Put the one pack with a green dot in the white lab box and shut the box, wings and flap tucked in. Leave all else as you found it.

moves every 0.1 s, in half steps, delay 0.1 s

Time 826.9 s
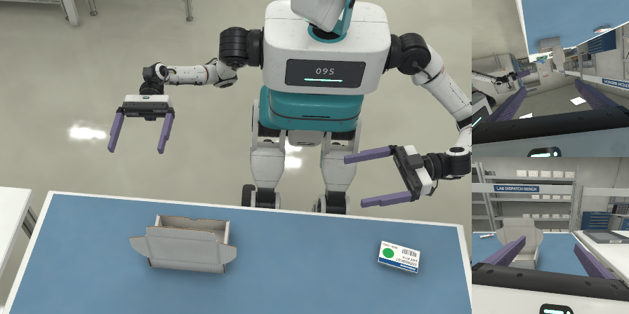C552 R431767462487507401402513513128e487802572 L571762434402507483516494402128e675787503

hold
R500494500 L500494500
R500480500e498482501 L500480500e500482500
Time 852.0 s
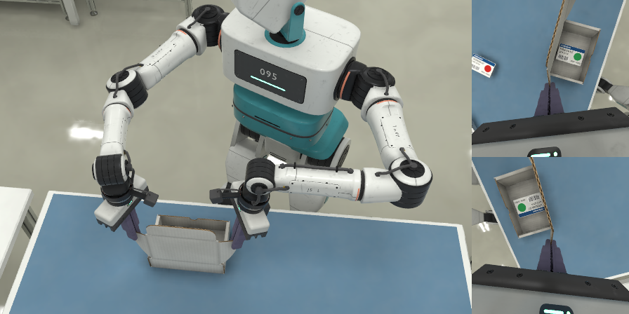C552 R436781406502600496446498416002e430730482 L498781400480598491465501594002e586715402

R509502513496536498500 L492500516497464502500
R509502513494536499500 L492502516495464504500
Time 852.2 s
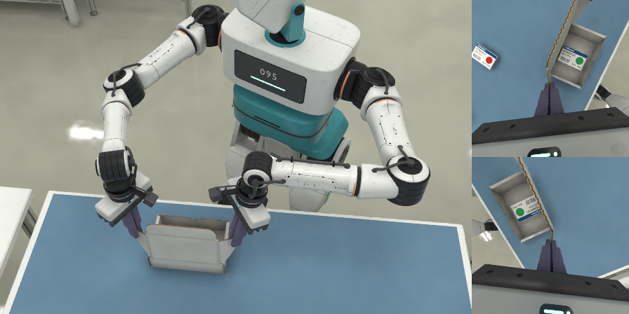C552 R437781408502600495435497424002e427731484 L497781402482597487452502588002e585714402

R512502513494536499500e484520519 L491502514492466503500
R512504513493534498500e484522519 L491502514492466503500
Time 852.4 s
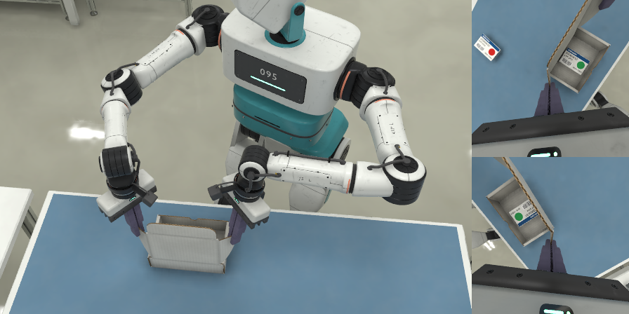C552 R438781409501600492425496434002e425733486 L497781403483597483440504580002e582713402

R512506513492534496500e484522519 L491504514494466505500
R512504513490534497500 L489504515492466506500
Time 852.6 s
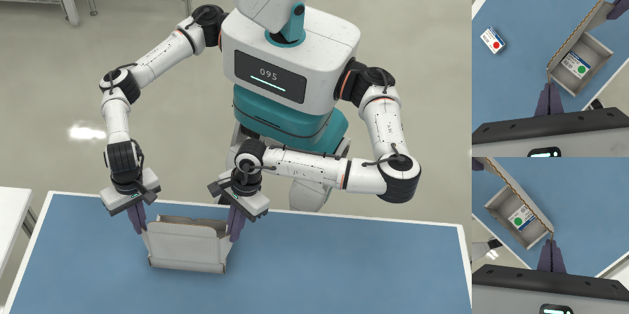C552 R439781411501599489417495445002e423736489 L496781405484596478430505572002e579712403

R514504512490534497500 L489504515492466506500
R513506511489534495500 L489506515490466507500
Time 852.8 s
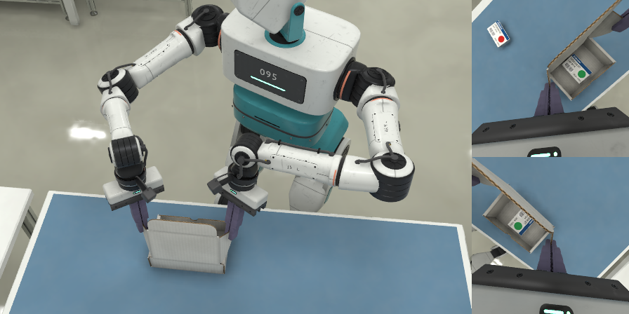C552 R440782412500599485410493456002e421738491 L495782407486595473421506561002e576711403

R513508511488534494500 L491506514490468507500e461490508
R513508511488532494500 L488506514489468508500
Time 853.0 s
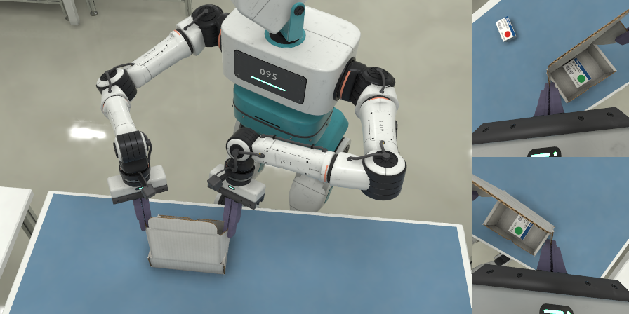C552 R442782414499598481405493469002e420740494 L494782408488594467414506550002e572711404

R514508512486532495500 L489508513486468508500
R512510513484530495500 L489510513484470509500
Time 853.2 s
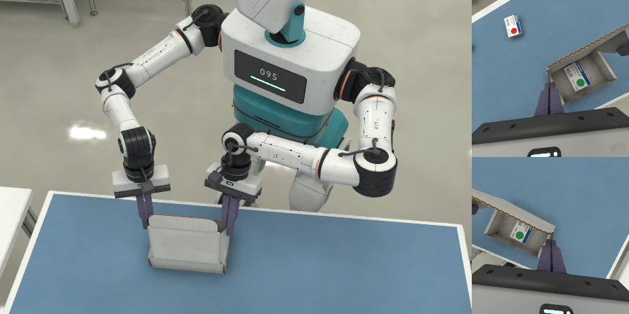C552 R443783415498597477402494481002e418742496 L493783410490592462408506539002e567710405

R511514512478526494500 L491512514480474510500
R509516513475522493500 L492516516477478509500
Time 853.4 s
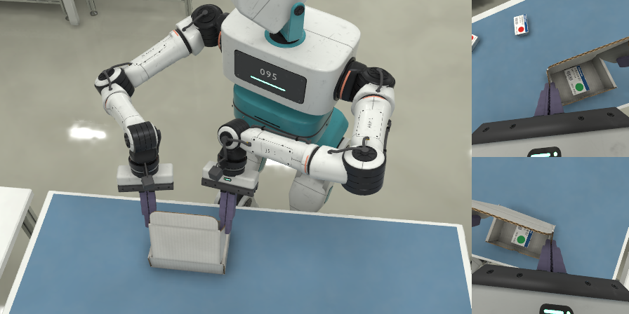C552 R445784416497595470400495494002e416745500 L492784411491589455404505527002e562710406

R506520515472516496500 L495518516471484508500
R505522514467510499500 L499522516469490508500
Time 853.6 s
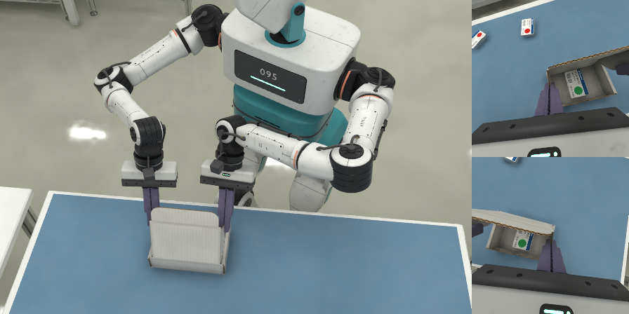C552 R446786418496592461400497503002e414749506 L491786413493584446402503518002e556711408

R502524513467504502500 L501524514466496505500
R501526514467502502500 L501524514465498503500e432516535
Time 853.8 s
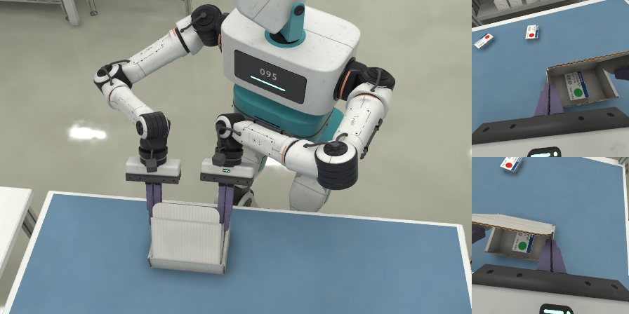C552 R446788419494586450400498507002e412753513 L491788415492576436401502514002e549712411

R499526513465500503500 L501526512465498503500e431522541
R500526510468500504500 L501524512465500503500
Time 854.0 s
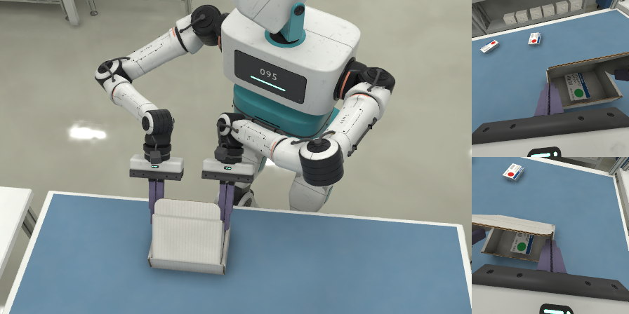C552 R446790421493579439400498508002e411757522 L491791416492567426401502513002e541714415

R500520507474500502500 L500520507472500503500
R501516504481500501500 L501514504480500503512
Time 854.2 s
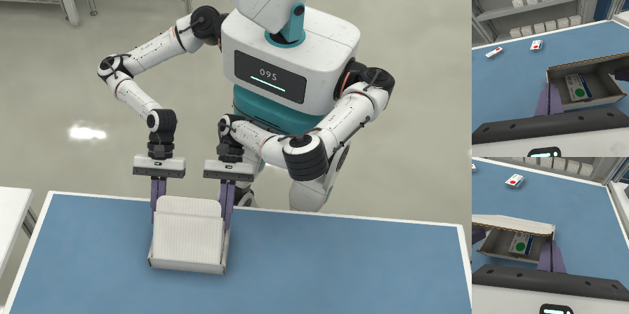C552 R447793422492570429400498508002e411761531 L491793417491557418401503513002e534718419

R502508503491500501500
R501504502
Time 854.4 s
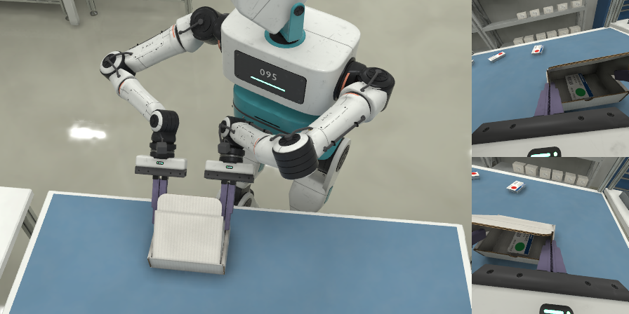C552 R447795422492564423400498508002e411763536 L491795418490550414401503513002e530721422

L500500500
hold
